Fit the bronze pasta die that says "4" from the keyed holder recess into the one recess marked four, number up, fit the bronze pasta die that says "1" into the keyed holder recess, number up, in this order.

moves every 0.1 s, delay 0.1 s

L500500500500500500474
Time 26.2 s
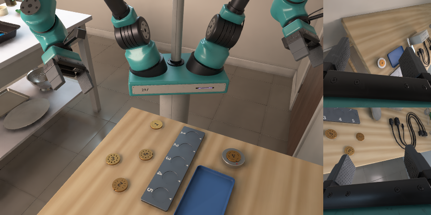C539 R440594388546548425455440434094 L602584404517549415420457459094

L494505497502502498500
L484512492506504495500
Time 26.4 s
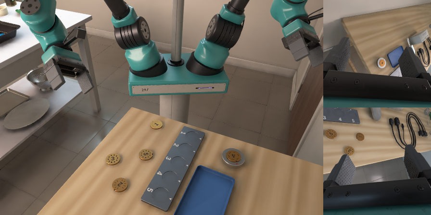C539 R440594388546548425455440434094 L602585404517550415419458459083

L472522486511507492500
L462531481516511490500
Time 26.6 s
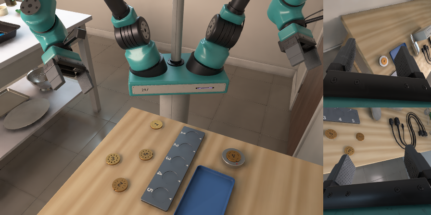C539 R440594388545548425455440434094 L596589401516556418415466460068

L457537478519514489500
L457539478519515490500
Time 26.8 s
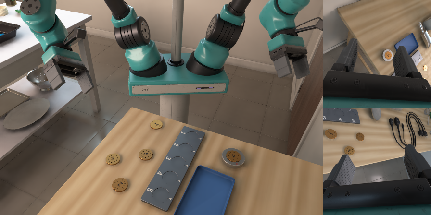C539 R440594388545548425455440434094 L587597397514566426409479465068

L458542478519516492500
L460544478519516493500
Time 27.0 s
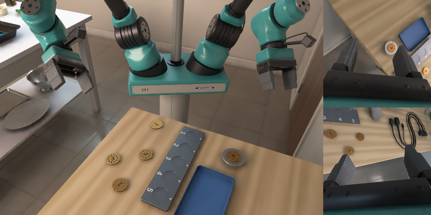C539 R440594388545548425455440434094 L577606392510575435404490474068

L463544478518516495500
L464547477518517497500
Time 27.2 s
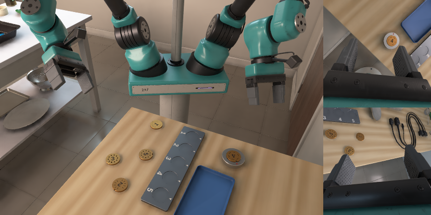C539 R440594388545548425455440434094 L569616387507583445401497484068

L470544479516515499500
L476539482513513500500
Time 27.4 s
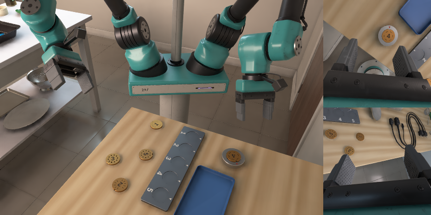C539 R440594388545548425455440434094 L562626383502589455400500496068

L483531486509510501500
L489522491505506501500
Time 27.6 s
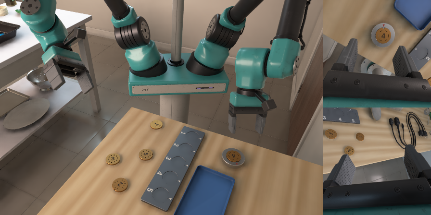C539 R440594388545548425455440434094 L558633380498593462400500504068

L494513495503504501500
hold
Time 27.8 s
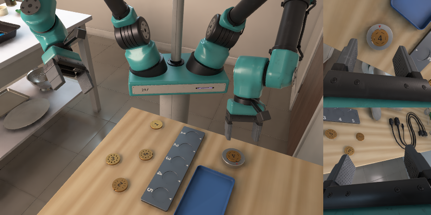C539 R440594388545548425455440434094 L556636379497594465400499507068

hold
hold
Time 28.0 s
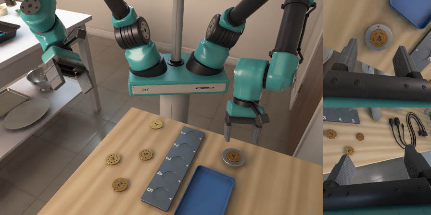C539 R440594388546548425455440434094 L556636378496594465400499507068

L500502498500500500488
L497510492502499499500
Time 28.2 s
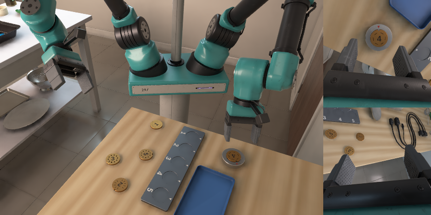C539 R440594388546548425455440434094 L556636378496594465400499507065

L495520486504499499500
L495525486504499499500
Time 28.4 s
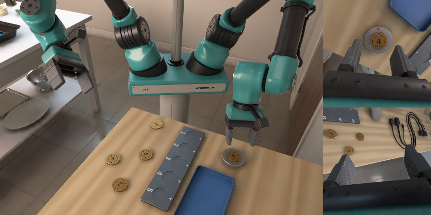C539 R440594388545548425455440434094 L555639376497594467400500506056

L497524489503500499500
L497519493
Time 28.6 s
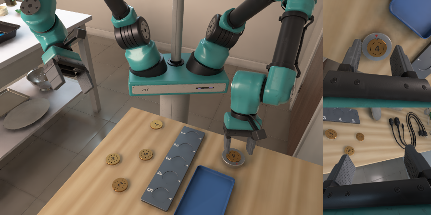C539 R440594388545548425455440434094 L554646373498596470400500506056

L499513497
L499507499
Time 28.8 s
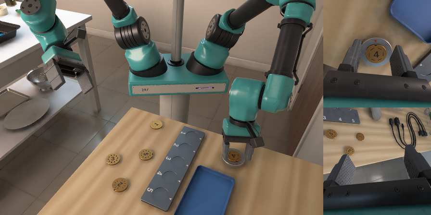C539 R440594388546548425455440434094 L554649372498596471400500506056

hold
hold
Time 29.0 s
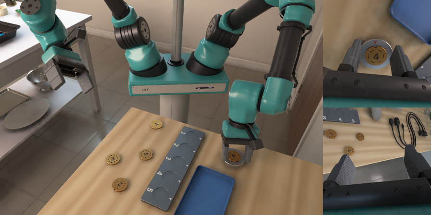C539 R440594388546548425455440434094 L554649372498596470400500506056

hold
L500500500
L500502501
L499503501
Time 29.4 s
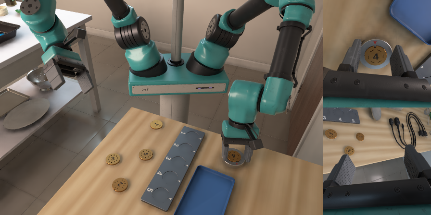C539 R440594388546548425455440434094 L554649372498596470400500506056

L499504500
L500504500
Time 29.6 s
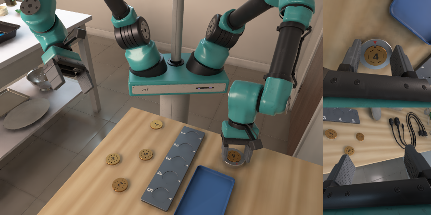C539 R440594388546548425455440434094 L554650372498596470400500506056

L501504500
L500504500
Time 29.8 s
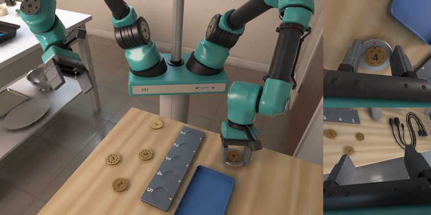C539 R440594388546548425455440434094 L554651372498595470400500506056

L500500500
hold
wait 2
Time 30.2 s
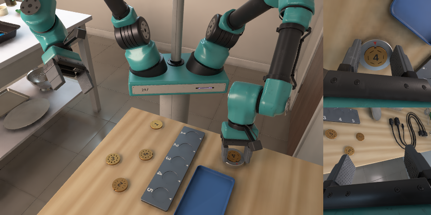C539 R440594388546548425455440434094 L554651372498596470400500506056

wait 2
L500500500500500500478
hold
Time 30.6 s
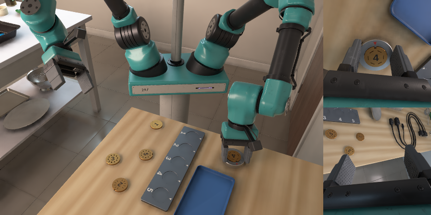C539 R440594388546548425455440434094 L554651372498596470400500506055

hold
hold
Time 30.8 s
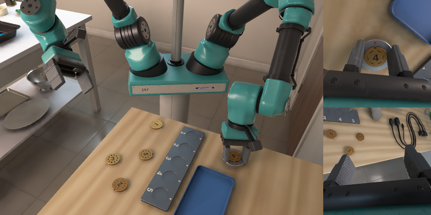C539 R440594388546548425455440434094 L554651372498596470400500506044

hold
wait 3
L500498500
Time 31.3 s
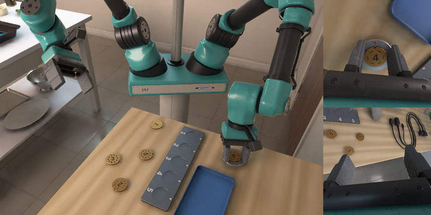C539 R440594388546548425455440434094 L554651372498596471400500506044

L499494500
L496486499500499500500
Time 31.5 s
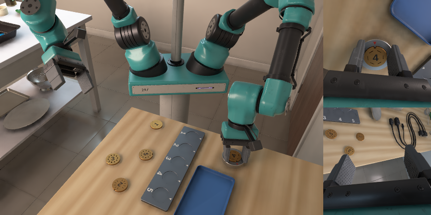C539 R440594388546548425455440434094 L554650372498596470400500506044

L491479497499496501500
L477476493497490505500
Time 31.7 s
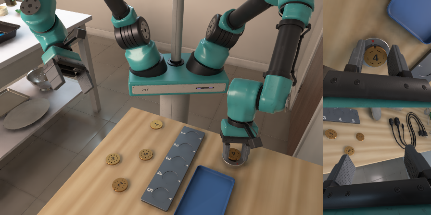C539 R440594388546548425455440434094 L553647372499595470400500505044

L463476490496483509500
L454481488497479512500
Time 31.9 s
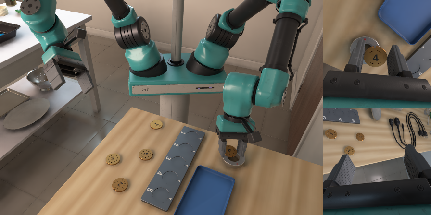C539 R440594388545548425455440434094 L544640370497594467401493492044

L451488487499477514500
L451494487501476514500
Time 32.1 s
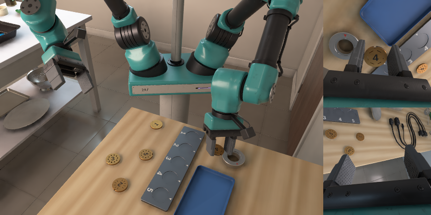C539 R440594388545548425455440434094 L534638367493593465405483475044

L451496487501475513500
L452500488503474508500
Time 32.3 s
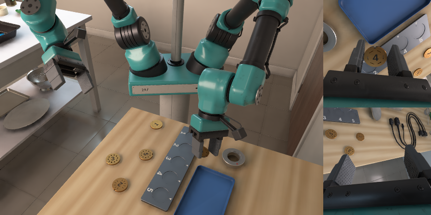C539 R440594388545548425455440434094 L523637364491593464413475457044

L455504489504474501500
L465506491504478491500
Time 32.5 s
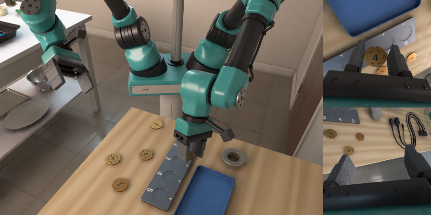C539 R440594388545548425455440434094 L513637362496594466424475440044

L474506493504481484500
L483505496504485482500
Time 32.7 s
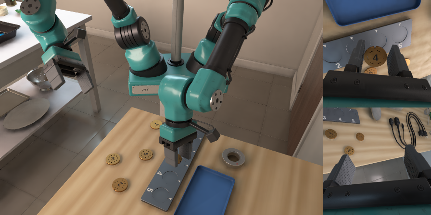C539 R440594388545548425455440434094 L507639360511595470431485429044

L489506497503490483500
L494506498502494487500
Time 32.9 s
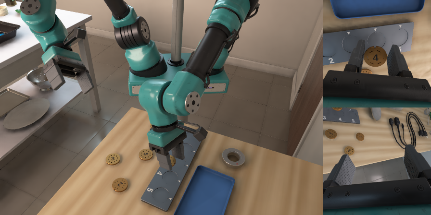C539 R440594388545548425455440434094 L505640360525593473436496423044

L496506499501496491500
hold
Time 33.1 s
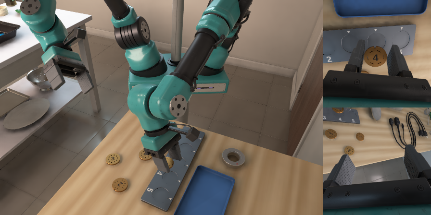C539 R440594388545548425455440434094 L504641359531592475438500422044

L500501500500500498500
hold
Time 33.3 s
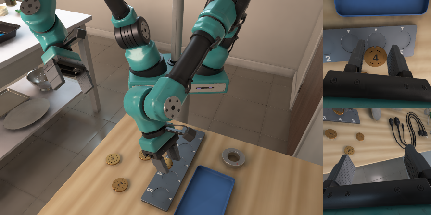C539 R440594388546548425455440434094 L504641359534591475438501421044

hold
L504507496
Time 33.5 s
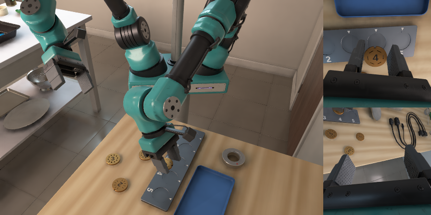C539 R440594388546548425455440434094 L504641359534591475438502421044

L508513492
L510517491
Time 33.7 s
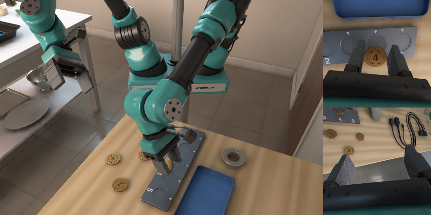C539 R440594388546548425455440434094 L506645358534591475438502421044

L508514494
L505512496
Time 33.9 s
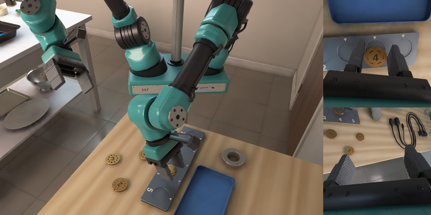C539 R440594388546548425455440434094 L507647356534591475438502421044

L502508498
L500504499
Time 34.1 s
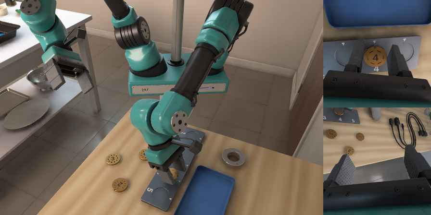C539 R440594388546548425455440434094 L508650356534591475438502421044

hold
hold
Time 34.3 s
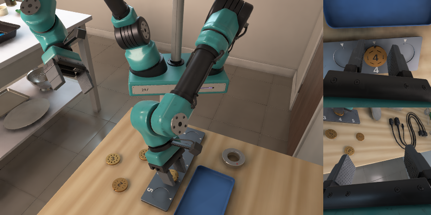C539 R440594388546548425455440434094 L508650355534591475438502421044

L500502500
L500503500
L500504500
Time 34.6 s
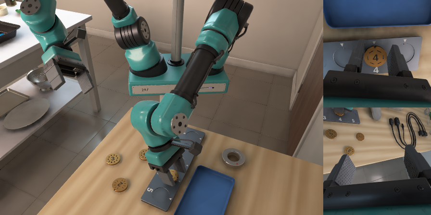C539 R440594388546548425455440434094 L508651356534591475438502421044

hold
L499502501
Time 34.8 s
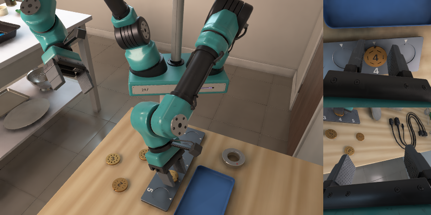C539 R440594388546548425455440434094 L508651355534591475438502421044

L498501501500500501500
L499502501502500504500
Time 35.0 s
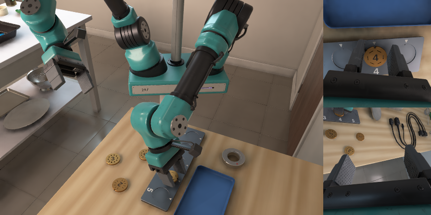C539 R440594388546548425455440434094 L508652356534591475438502421044

L500502500504500506500
L501504500505500508500
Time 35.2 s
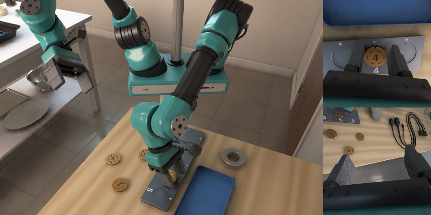C539 R440594388546548425455440434094 L507652356531592477438501421044

L501504500505500508500
hold
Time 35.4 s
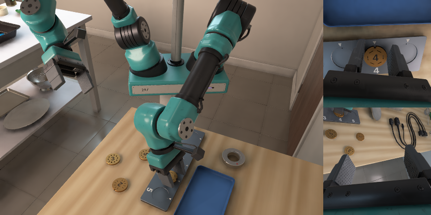C539 R440594388546548425455440434094 L507653356525595480438500421044

hold
hold
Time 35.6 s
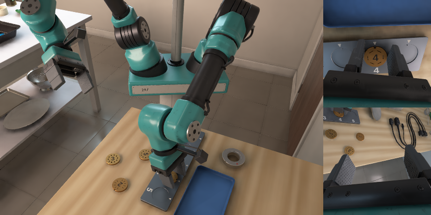C539 R440594388546548425455440434094 L507653356523596482438500421044

L500502500500500500510
L500502500500500500509
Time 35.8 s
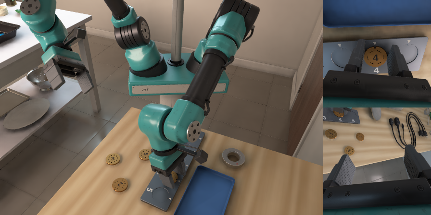C539 R440594388546548425455440434094 L507653356523596482438500421045

hold
hold
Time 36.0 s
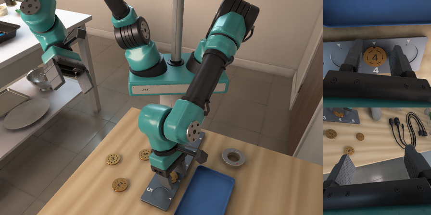C539 R440594388546548425455440434094 L507653356523596482438500421053

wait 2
L499490505500501501515
L498479512499505503500
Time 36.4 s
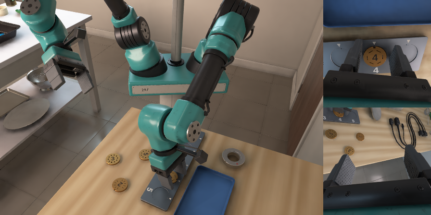C539 R440594388546548425455440434094 L507653356523596482438500421053

L494475521497518507500
L490479528495532511500
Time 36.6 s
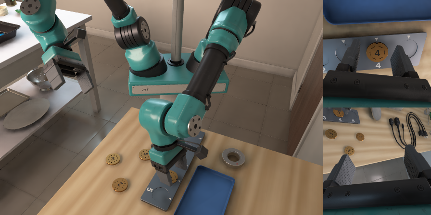C539 R440594388546548425455440434094 L507647359519596480433497425067

L489482532494541510500
L491487532493545505500
